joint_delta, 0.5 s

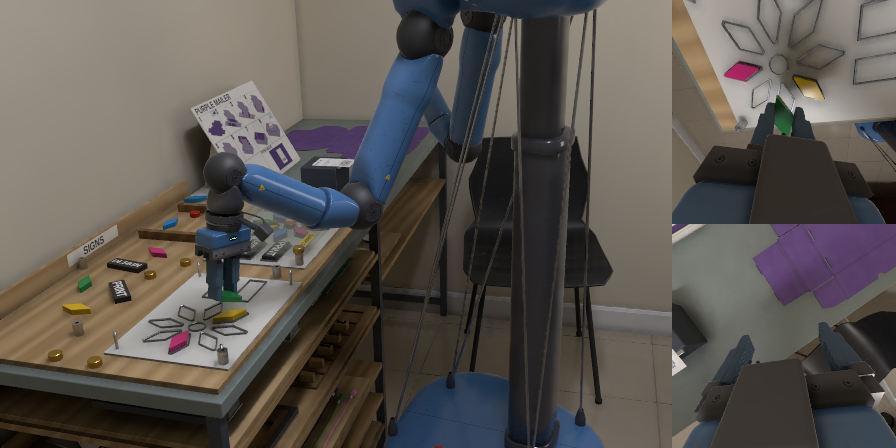R joints 35 7 128 1 -105 -20, 441 -468 972, 41 -28 -87, -29 -94 17, 94. L joints 61 24 97 0 -113 -75, 325 653 917, 7 12 -99, -24 -96 -13, 27. Torso joints 658. Base. Camera -469 1747 1533, 42 -84 -35, -90 -43 -5

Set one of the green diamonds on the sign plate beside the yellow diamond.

R500500500500500500500 L505521370499537485494 B500500500
